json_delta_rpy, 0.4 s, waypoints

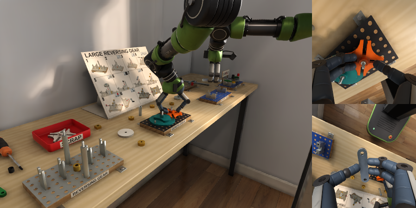R 331 -200 953, 0 0 -100, -48 87 0, 13, tips 0 -16 129, 12 15 130, -12 15 130. L 423 -35 835, 0 1 -100, -70 -71 0, 34, tips 0 28 129, 12 -23 130, -12 -23 131. Base. Camera -21 654 1177, 57 -74 -35, -79 -62 2

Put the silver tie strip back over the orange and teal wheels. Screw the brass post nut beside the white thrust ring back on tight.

{"right": {"position": {"x": 3.8, "y": 7.9, "z": 0.3}, "rotation": {"roll": 0.5, "pitch": 0.1, "yaw": 0.0}, "grip": 0.00, "thumb": {"thumb_x": 0.0, "thumb_y": 5.3, "thumb_z": -2.6}, "index": {"index_x": 0.0, "index_y": -4.7, "index_z": -2.4}, "middle": {"middle_x": 0.0, "middle_y": -4.3, "middle_z": -2.1}}, "left": {"position": {"x": 0.1, "y": 4.0, "z": 26.8}, "rotation": {"roll": -0.5, "pitch": 0.0, "yaw": 0.0}, "grip": 0.20, "thumb": {"thumb_x": 0.0, "thumb_y": -6.3, "thumb_z": -2.5}, "index": {"index_x": 0.0, "index_y": 3.8, "index_z": -2.0}, "middle": {"middle_x": 0.0, "middle_y": 3.9, "middle_z": -2.0}}, "base": {"forward": 0.1, "left": 0.0, "turn_left": 0.0}}
